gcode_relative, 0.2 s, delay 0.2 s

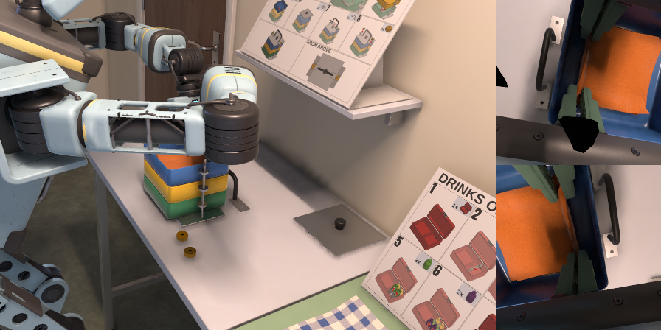R 462 -167 140, 0 10 -100, 100 -1 0, 3. L 463 -80 142, -1 -37 -93, -100 2 0, 7. Base. Camera -88 -1099 711, 51 72 -48, 84 -54 9

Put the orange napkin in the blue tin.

T1 G91 G1 X0.2 Y0.1 Z-1.0 A0.1 B0.1 C-0.4 S22.1
T2 G91 G1 X-0.1 Y0.0 Z0.4 A-0.1 B0.1 C-0.1 S22.3
